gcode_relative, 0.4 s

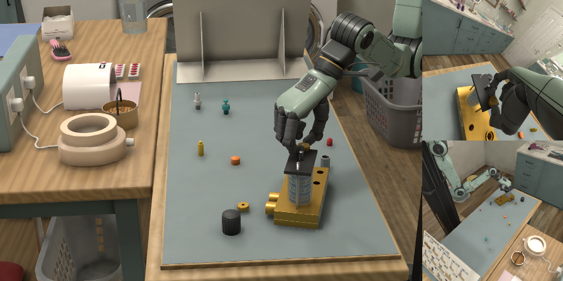R 503 259 141, 3 0 -100, 98 18 3, 5, tips 11 37 129, 33 70 131, 8 54 90, -14 50 79. Base. Camera 1059 1447 808, -26 -86 -44, -95 31 -3

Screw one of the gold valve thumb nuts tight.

G91 G1 X0.0 Y0.0 Z0.0 A0.0 B0.0 C0.0 S0.0
M100 (thumb) 5.5 -0.9 -0.7
M100 (index) -4.4 1.5 0.4
